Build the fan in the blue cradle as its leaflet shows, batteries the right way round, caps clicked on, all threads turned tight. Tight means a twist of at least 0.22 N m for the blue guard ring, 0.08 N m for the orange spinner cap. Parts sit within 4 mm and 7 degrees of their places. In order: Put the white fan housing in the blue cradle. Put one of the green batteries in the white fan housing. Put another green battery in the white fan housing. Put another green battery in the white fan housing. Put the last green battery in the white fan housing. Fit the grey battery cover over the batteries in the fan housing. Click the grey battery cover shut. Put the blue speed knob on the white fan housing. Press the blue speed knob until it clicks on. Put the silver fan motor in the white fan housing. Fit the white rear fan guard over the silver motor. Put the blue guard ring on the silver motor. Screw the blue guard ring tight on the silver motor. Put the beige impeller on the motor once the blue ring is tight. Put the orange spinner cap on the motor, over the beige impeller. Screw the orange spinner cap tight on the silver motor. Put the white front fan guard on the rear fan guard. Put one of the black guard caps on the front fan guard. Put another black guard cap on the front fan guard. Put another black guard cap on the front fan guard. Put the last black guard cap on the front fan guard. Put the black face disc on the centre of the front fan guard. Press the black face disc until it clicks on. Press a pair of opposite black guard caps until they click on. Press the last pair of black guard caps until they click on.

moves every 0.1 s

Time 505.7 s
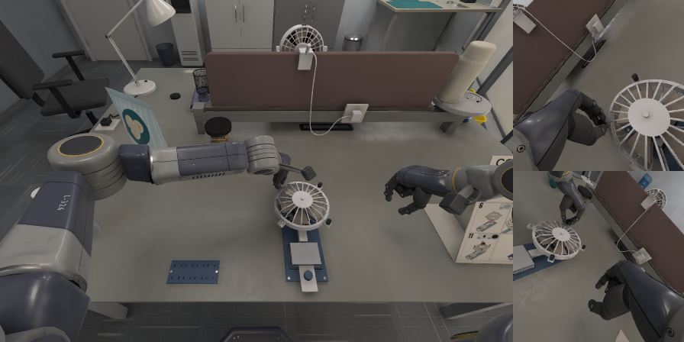C548 R582615324500600500457500590013t516527625i515567626m507543574r490540566l478539560e610607239 L514634355500600500459500409004t515464624i523445625m506446625r490457556l478458551e426572313 E500548

Lt501493498i499505499m500503499
L499500499t500498499i500502499m500501499
L499501499t500501500i500499500m500499500
L499501499t500502500i500498500m500498500
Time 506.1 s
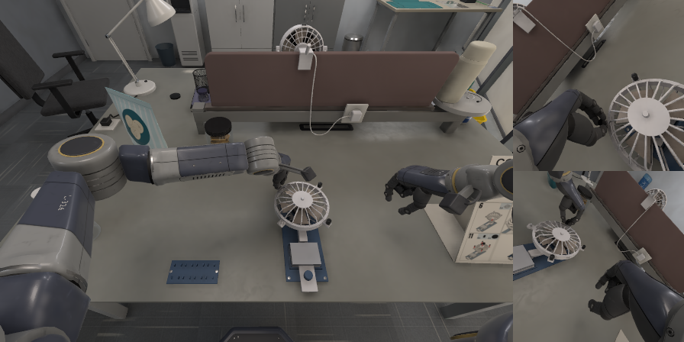C548 R582615324500600500457500590013t516527625i515567626m507543574r490540566l478539560e610607239 L514634355500600500459500409006t515465624i524444625m506446625r490457556l478458551e426572313 E500548

Lt500503500i500497500m500496500
L499495499t500504500i500496500m500495500
L499488499t500507500i500491500m500489500r500501502l500501504e499490501
L499480499t500505500r500502506l500501503
